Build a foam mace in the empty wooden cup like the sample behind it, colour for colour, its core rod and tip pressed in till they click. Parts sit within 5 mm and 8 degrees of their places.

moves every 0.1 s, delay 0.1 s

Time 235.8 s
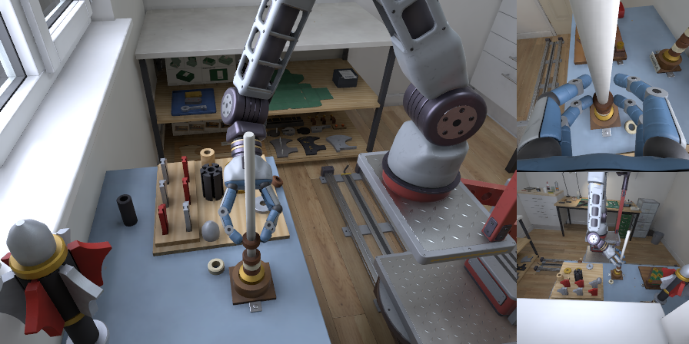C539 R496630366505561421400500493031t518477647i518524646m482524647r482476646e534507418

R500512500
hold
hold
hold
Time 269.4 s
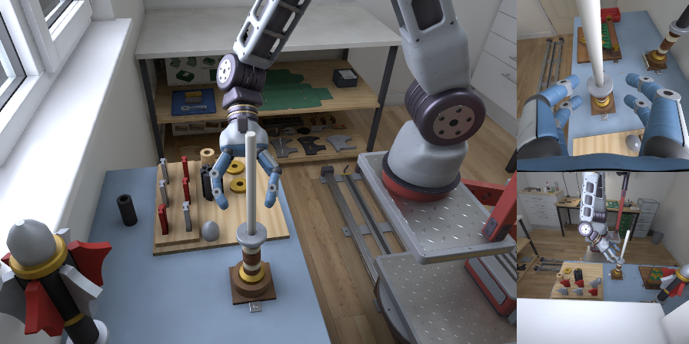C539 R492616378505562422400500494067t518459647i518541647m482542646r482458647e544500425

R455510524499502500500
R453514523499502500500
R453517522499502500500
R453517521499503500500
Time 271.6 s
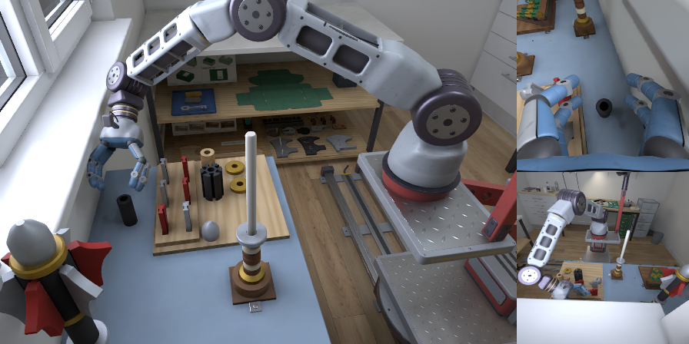C539 R420635410498561421400500503067t518459647i518541647m482542646r482459647e501550443

R499516503t500506500i500494500m500494501r500506500
R500523502t500509500i500491500m500491500r500509500
R500522501t500510500i500489500m500489500r500511500
R500520500t500511500i500489500m500489500r500511500
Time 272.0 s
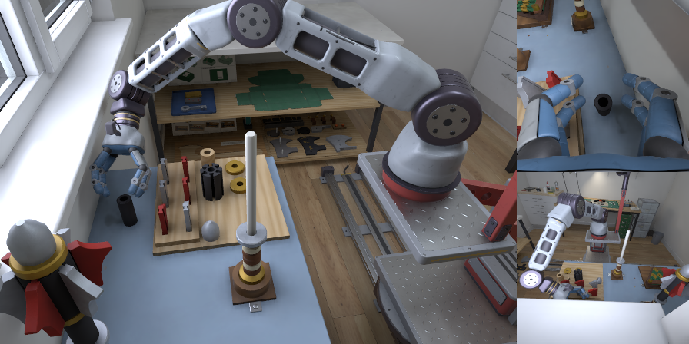C539 R420642411498561421400500503053t518466647i518535647m482535647r482465647e500553443

R500514500t500507500i500493500r500507500
R500508500t500504499i500494499m500494499r500507499
Rt500501500i500499500m500499500r500502500
Rt500503500i500497500m500496500r500503500
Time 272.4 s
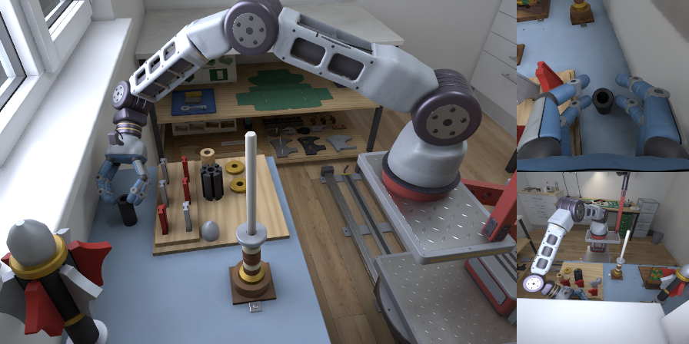C539 R420647411498561421400500503035t518474646i518526646m482526646r482475647e498557444

Rt500503500i500496499m500496499r500504499
R500499500t500501500i500499500m500499500r500502500
R500498500t500501500i500498500m500498500r500503500
R500495500t500503499i500496499m500495499r500505499
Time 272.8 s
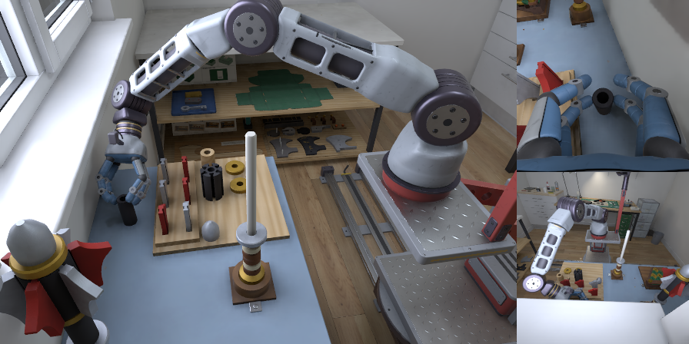C539 R420647411498561421400500503031t518477646i518523646m482524646r482476647e498557444

R500486500i500496499
R500477500t500500501i500501501m500499500r500500499
R500474500t500498501r500499500
R500478500
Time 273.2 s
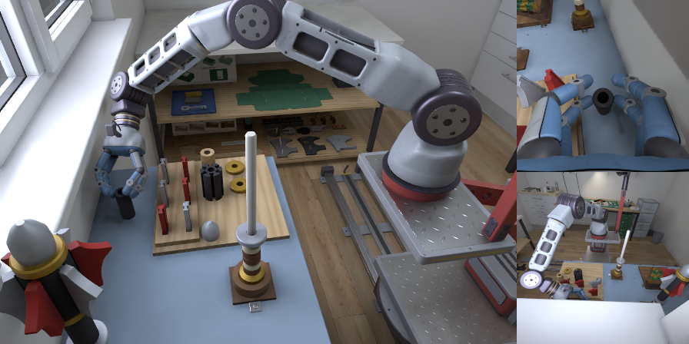C539 R419640411498561421400500503027t518478646i518521646m482523647r482477646e499554443

R500487500i500501500r500501500
Rm500499500r500501500
R500500500
hold
R501500500
R504496500
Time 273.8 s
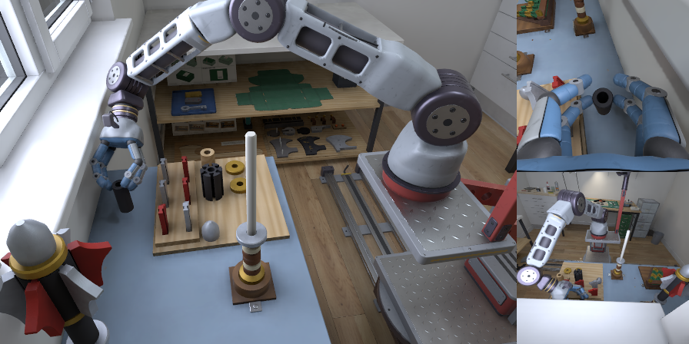C539 R420636411498561421400500503030t518477647i518523647m482523647r482476647e501550443

R509490500500501500500r500502500
R519481498500503500500m500498500
R529474496500505500500
R537467494500505500500
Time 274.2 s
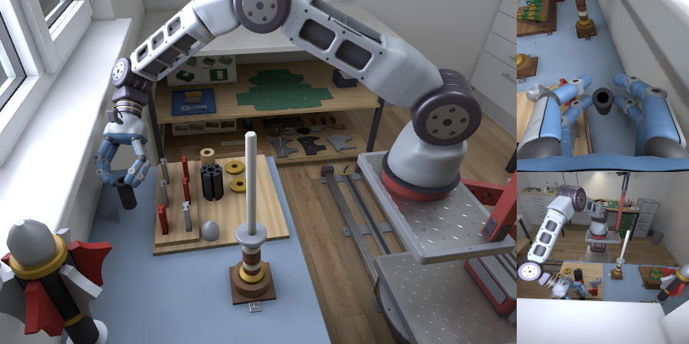C539 R424632411497561421400500505030t518477647i518523647m482523647r482477647e504544443

R540463493500503500500
R538458491500501500500
R535456490m500499499
R534455489
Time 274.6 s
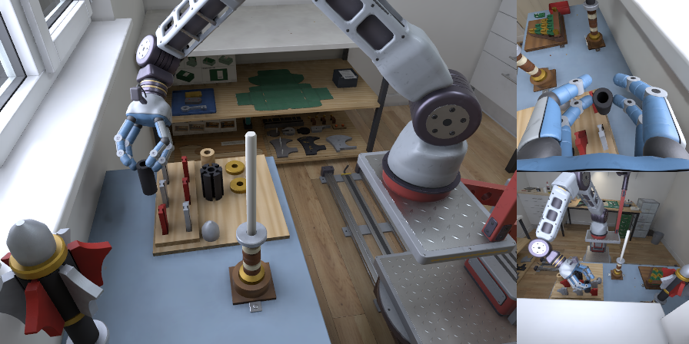C539 R439616408492561421401499510030t518477647i518523647m482523647r482477647e519522440

R532454489500498499500r500502499
R530453489500496499500
R529453489500496500500
R530453489500496500500
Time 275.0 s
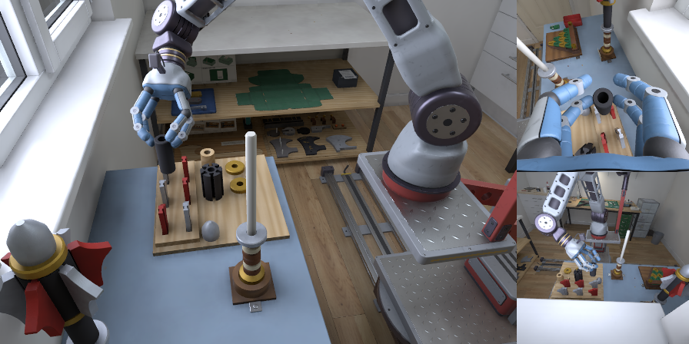C539 R451600404493561421400500509030t518477647i518523647m482523646r482477647e534507436

R531453489499495500500m500498500
R531453488499495500500
R532454488500495499500
R533455488500495499500
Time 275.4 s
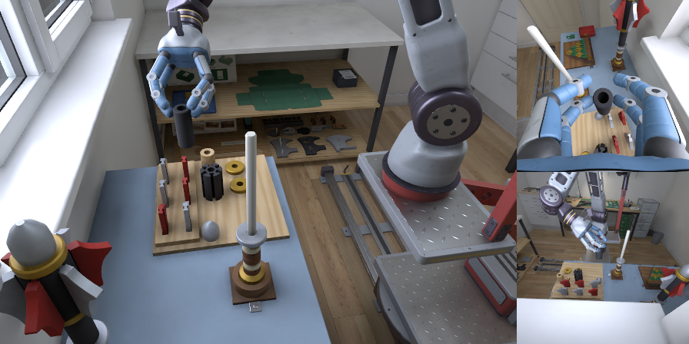C539 R466577399498561421400499502030t518477647i518523647m482523647r482477646e551498431

R534457488499496500500r500501500
R537459487499496500500
R539462486500496500500
R537469485
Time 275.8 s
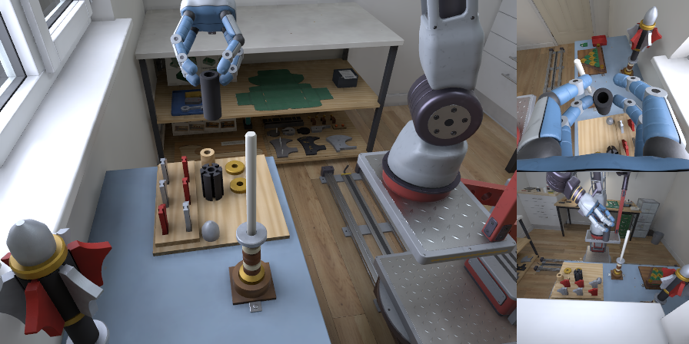C539 R481559393503561421400500496030t518477647i518523647m482523647r482477647e567491427

R533476484
R522486484499499499500
R512494487
R504500493m500499499
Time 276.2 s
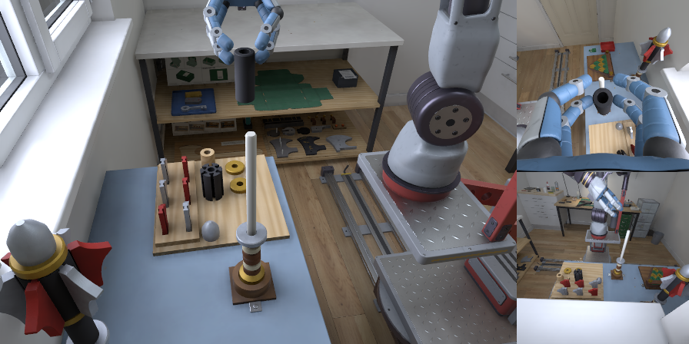C539 R495548386504561421400499494030t518477647i518523647m482523647r482477647e583488424

hold
R499500500
hold
Rm500499500
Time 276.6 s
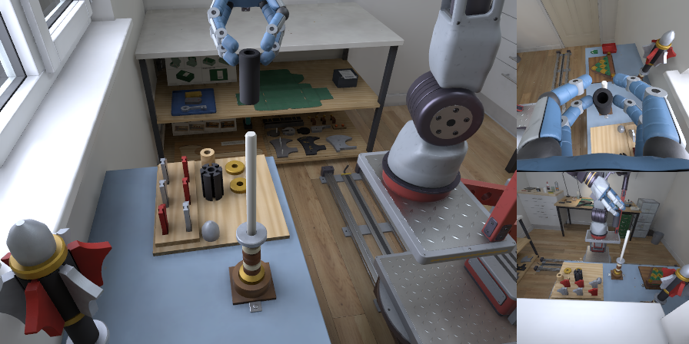C539 R496548385505561421400500494030t518477647i518523647m482523646r482477647e583488424

hold
hold
R501500483
R502501465m500499500
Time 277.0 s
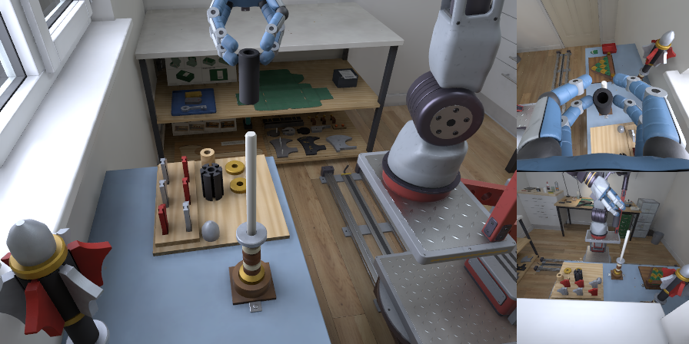C539 R496548384505561421400500494030t518477647i518523647m482523646r482477647e583488424

R503503458
R502504464
R501505475
R501507486m500499500
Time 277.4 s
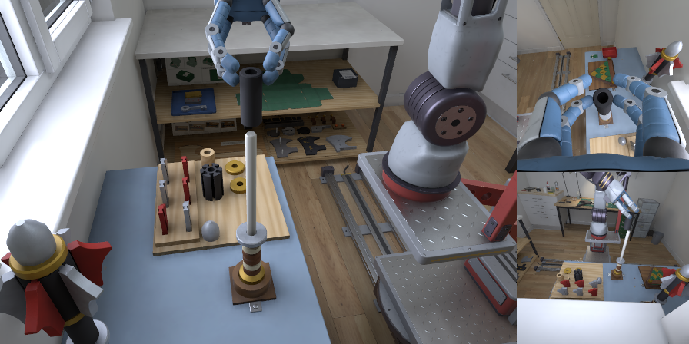C539 R496549368505561421400500493030t518477647i518523647m482523646r482477647e584488422

R500508494
R500509498
R499511500
R499515501
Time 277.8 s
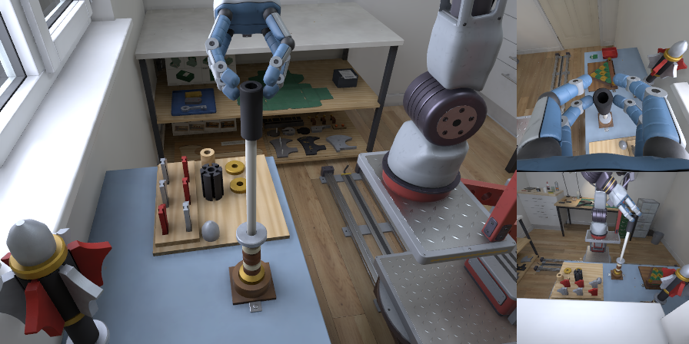C539 R497553366505561421400500494030t518477647i518523647m482523646r482477647e584488421

R499525501
R500536500
R500546500m500499501
R500551500
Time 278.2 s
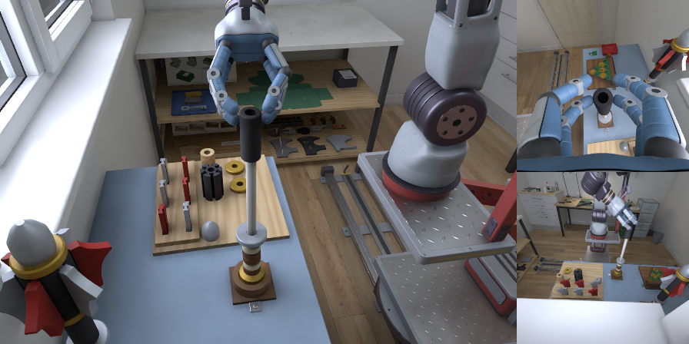C539 R496565366505560420400500494030t518477647i518523647m482523647r482477647e580488421

R500554500m500499500
R500554500
R500553500
R500551500
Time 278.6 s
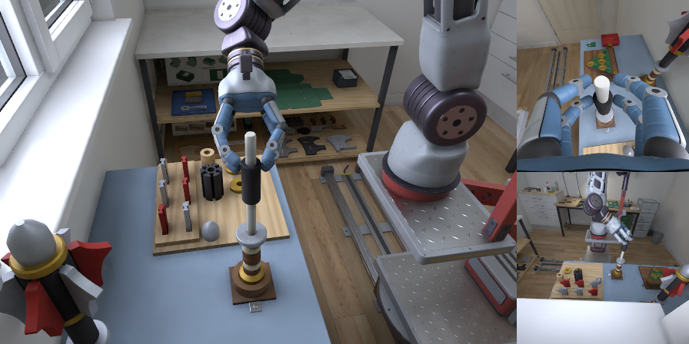C539 R496588366505560420400500493030t518477647i518523647m482523647r482477647e568491420

R500542500
R500531500
R500519500m500499499
R500511500
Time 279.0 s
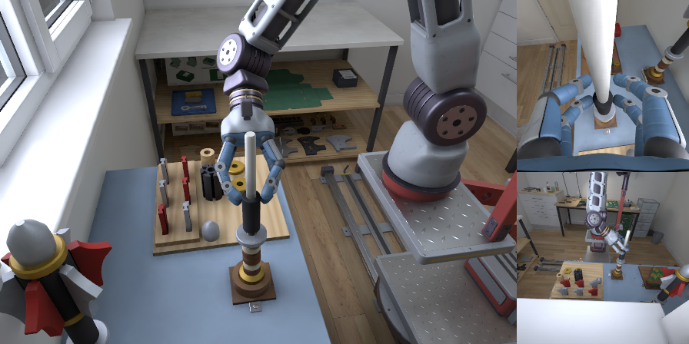C539 R496604366505560420400500493030t518477647i518523647m482523647r482477647e556495420

R500505500
hold
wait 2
R500500500t500497500i500504500m500503500r500497500
R500500501t500493500i500507500m500508500r500492500
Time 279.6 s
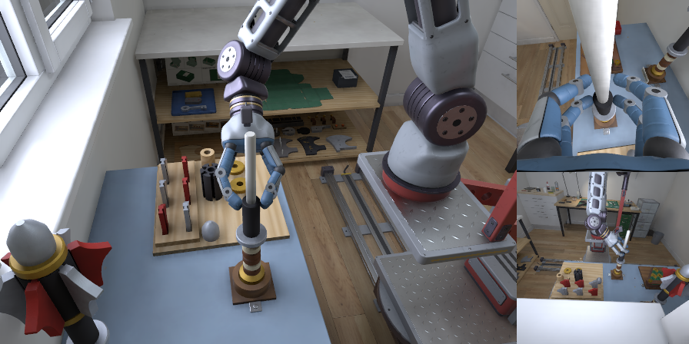C539 R496606366505560421400500493030t518477647i518523647m482523646r482477647e553496419

R500497505t500490500i500510500m500511500r500488500
R499492511t500489500i500511500m500512500r500488500
R498484520t500489500i500511500m500511500r500489500
R498479530500499500500t500489500i500512500m500511500r500489500
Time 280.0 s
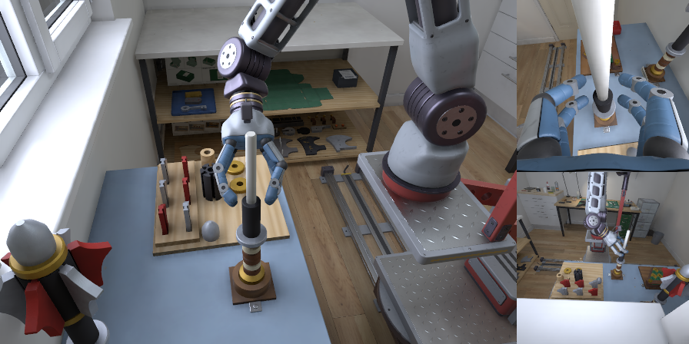C539 R496604368505561421400500494050t518467647i518532647m482533646r482467647e555495420

R496483541501495500500t500489500i500512500m500511500r500489500
R494493548501490500500t500489500i500512500m500512500r500489500
R492505551502485500500t500491500i500510500m500510500r500490500
R493513553503482501500t500494500
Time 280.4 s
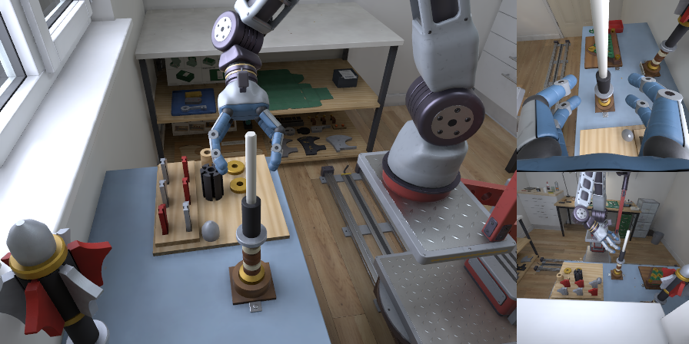C539 R494598384510561422401500487078t518453647i518547647m482546647r482454647e556495426

R493518552503481501500
R494521552503481501500
R494523551504481501500m500501500
R495523551504481501500
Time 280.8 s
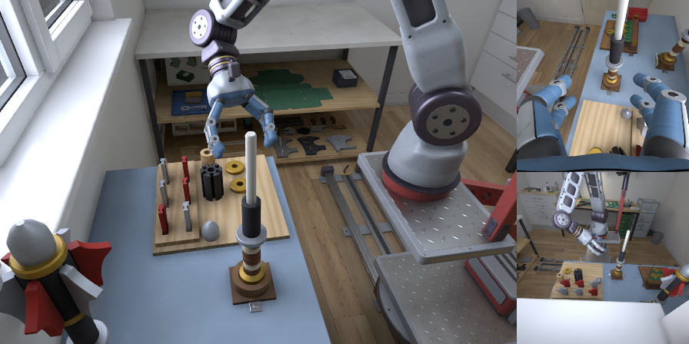C539 R492604406529564429408499462089t518447647i518553647m482552647r482448647e543502434

R495524550503481502500
R495525550503480502500
R494526549503480502500
R493527547503480502500
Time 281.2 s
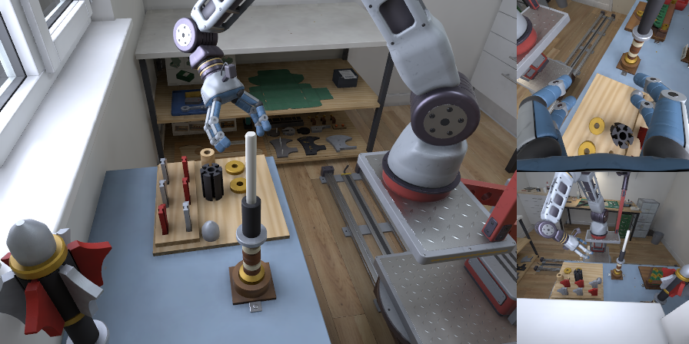C539 R491614428545568442421500438090t518447647i518553647m482553647r482447647e532511442

R493529545502480502500
R492531542502480503500
R491535538502480503500
R491539533502481503500
